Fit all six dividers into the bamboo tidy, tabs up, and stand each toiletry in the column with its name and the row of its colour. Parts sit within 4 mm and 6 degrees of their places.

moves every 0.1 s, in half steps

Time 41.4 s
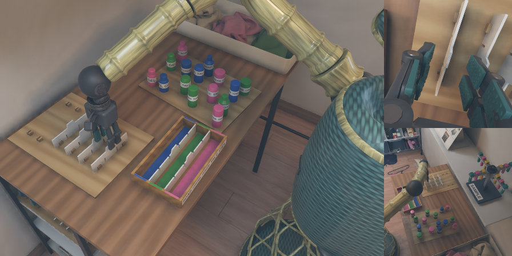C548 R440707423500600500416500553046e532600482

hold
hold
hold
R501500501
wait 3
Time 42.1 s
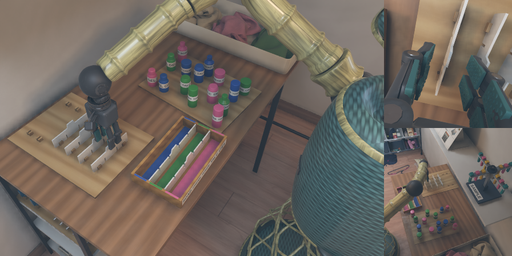C548 R440707423500600500416500553046e533600483

R500510500499500499469
R500522500
R499530501
R500530500
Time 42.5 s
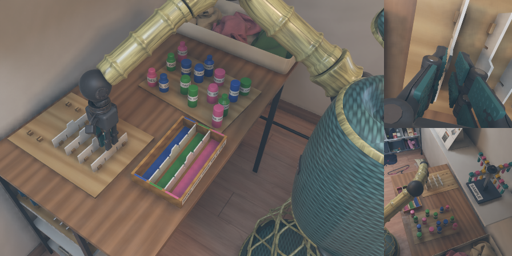C548 R440711423500600499416500554015e531602483

R500526500
R499518499e492512500
R500508500e494508503
R501502499e499502501
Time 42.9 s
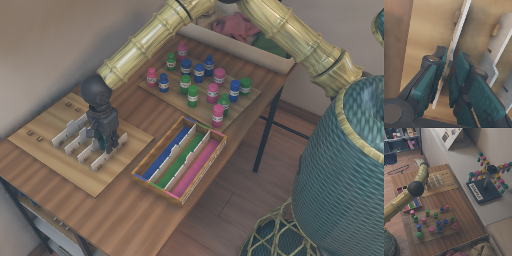C548 R439715423500600499415500553015e530604483

Re499500499
R500500497500500500485
hold
hold
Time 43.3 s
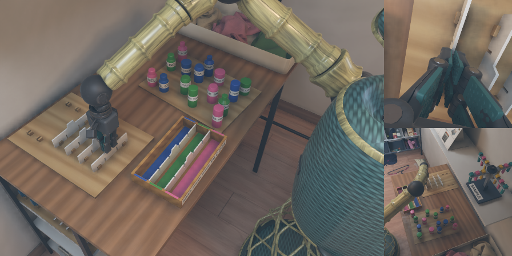C548 R439715423500600499415500553003e530604483

hold
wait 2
R500486500
R501470501500502500500
R509450503500506500500
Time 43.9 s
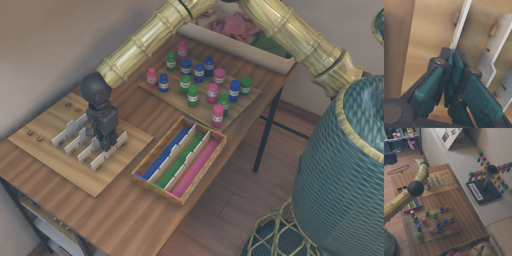C548 R439712423500600499416500554003e531602483

R518442504500512500500
R537458507500522500500e533460509
R553480511501532499500e537460513
R558492514501536499500e537458510
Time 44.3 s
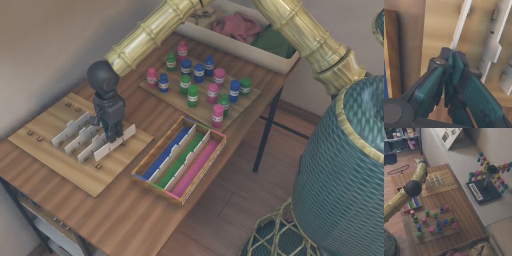C548 R447703425500600500426500567003e538594484

R560496513500538500500e538458506
R561498511500538500500
R560496513500536497500
R560494515500536497500
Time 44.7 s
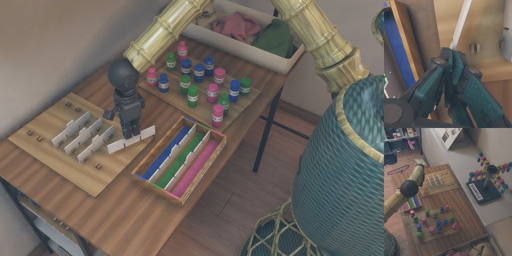C548 R460703427500600500447500585003e547584485

R558496514500538500500
R558496514500538500500
R560496513501538499500e540462496
R560498513501538499500e541464495
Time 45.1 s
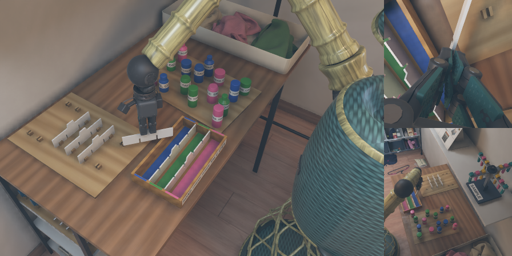C548 R473702430499600500474500596003e556575484

R561498514500536500500e542462490
R560496513499536499500
R560494513499538499500
R558496511501538499500
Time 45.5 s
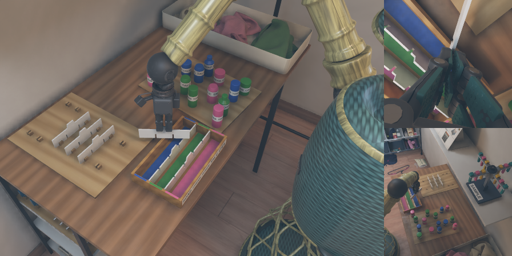C548 R486701433499600499502501600003e566566481

R558496511501536499500
R558496511501536499500
R560498515500538500500e546470483
R558498514500538500500
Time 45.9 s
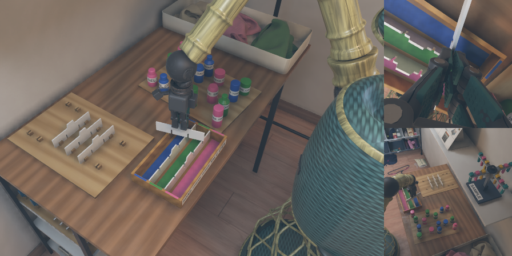C548 R499701436499600500530500595003e576559476

R553496511499534499500
R543500507497526494500
R530504506497518492500
R516506504497510492500
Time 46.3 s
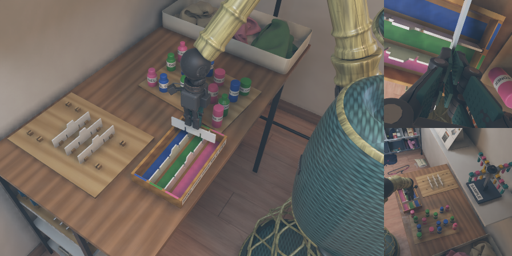C548 R509701438502600498549500587003e582555474

R507506501497504492500
hold
hold
hold
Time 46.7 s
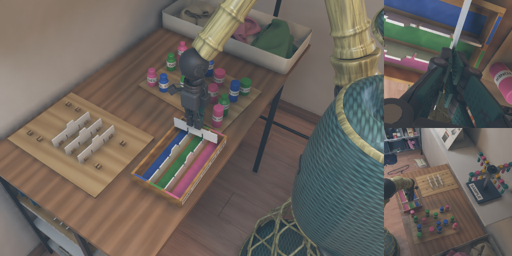C548 R510702438506600497551500586003e581556476

hold
R499500499
R497500497
hold
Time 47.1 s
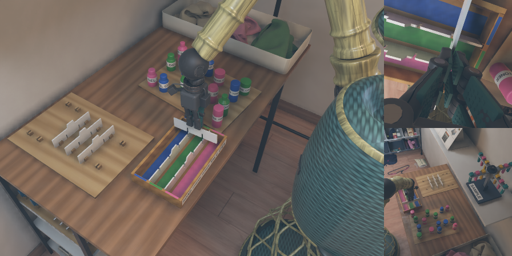C548 R510702438506600497551500586003e581556476

hold
hold
R501508499
R501516499
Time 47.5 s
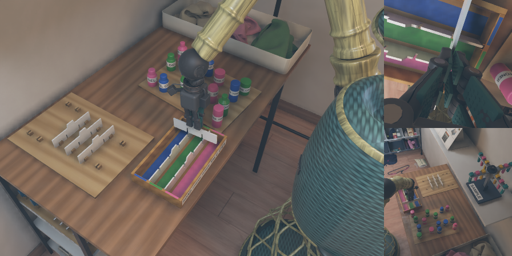C548 R510702438506600497551500586003e580557476

R501518499
R500514500
R499510501499500501500
R499506501500500503500
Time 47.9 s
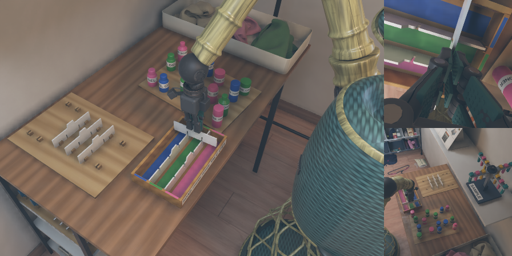C548 R510706438506600497551500586003e578558475

R501506501503500506500
R501508499504500507500
R501514499504500507500
R503522500
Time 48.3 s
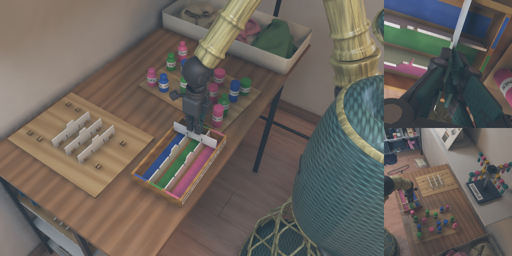C548 R510708438501600499551500586003e578556471

R503530500501500501500
R501532499e477510489
R501526499501500501500e480510492
R500518500e486506495
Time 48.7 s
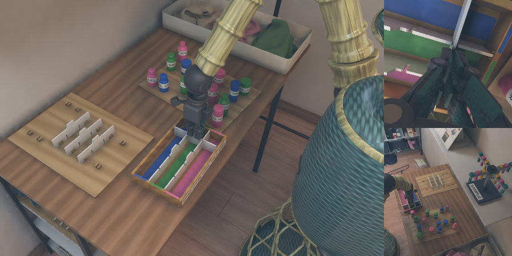C548 R511714438501600500551500586003e573558468

R499508499e491502497
Re496502499
hold
hold
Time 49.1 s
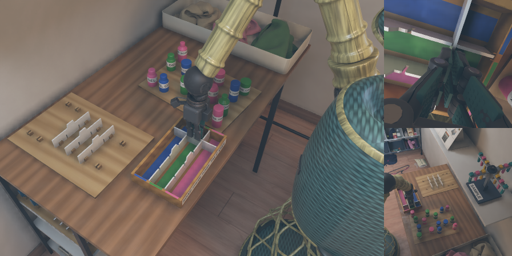C548 R511715438500600500551500586003e572558467

R500506500499500501511
hold
hold
hold
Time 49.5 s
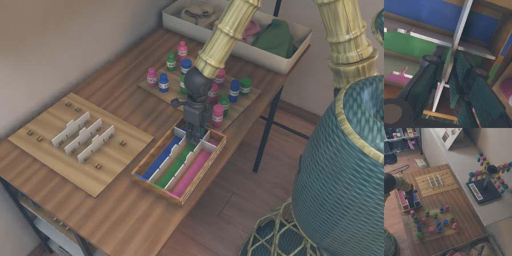C548 R511716438500600500551500586017e572558468

R500496500
R500486500
R499474499
R489456497500494500500
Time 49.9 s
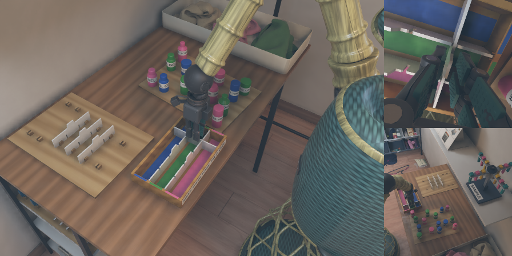C548 R510713438500600500551501586017e574557468

R474448498501484499529
R453466497501476499500
R439490495499468499500
R430502492499464499500
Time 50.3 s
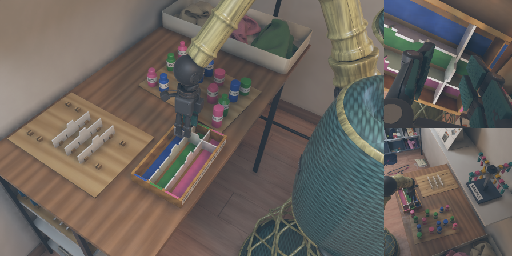C548 R501705437500600500535500594046e574559475

R431502495500464500500e453538532
R432500493501464501500e456538530
R432502493500464503500
R432502493499464501500
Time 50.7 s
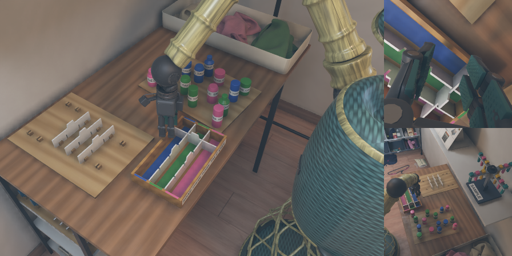C548 R486706436501600500508500600046e564568481

R432502493500464500500
R430500492501464501500
R432500491500464503500
R433500492499464501500e458546518
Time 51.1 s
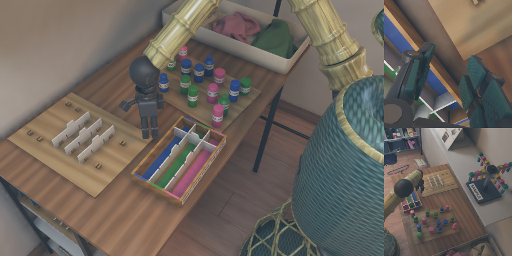C548 R471706434500600500480500598046e554577484

R432502493500464500500e457548517
R431504495500464500500
R433502492500464503500
R433500492500464503500
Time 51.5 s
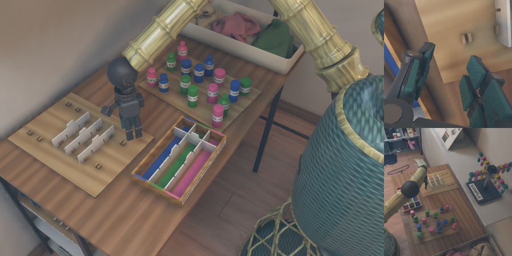C548 R456706433501600500454500589046e545587486

R433500495499464501500
R432502496499464501500
R432502496501466501500e460548495
R435500490501466501500
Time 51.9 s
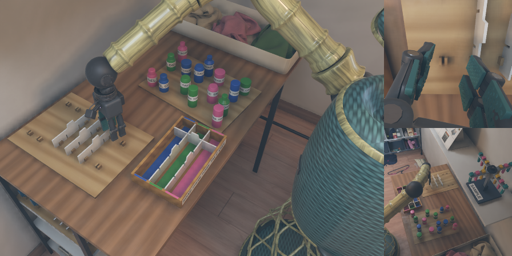C548 R441706432501600500432500573046e536597486

R437502490499466501500
R449502496500472503500
R460500498500480503500
R472498495501486501500
